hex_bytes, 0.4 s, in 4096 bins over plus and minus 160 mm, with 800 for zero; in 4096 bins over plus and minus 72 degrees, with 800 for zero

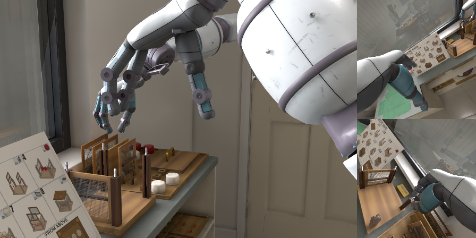R -188 318 1270, -9 100 -2, -95 -9 -29, 16, tips 21 39 153, 34 76 155, 9 77 155. L -26 133 664, 0 100 -1, 94 0 -33, 119, tips 21 14 152, 30 -130 154, 6 -130 154. Base. Camera 543, 0 23 97, 100 0 0

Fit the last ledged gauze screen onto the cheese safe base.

38A6088C68287E0A95DE1800800800800800800800800800800800800800800800000800800800800800800800800800800800800
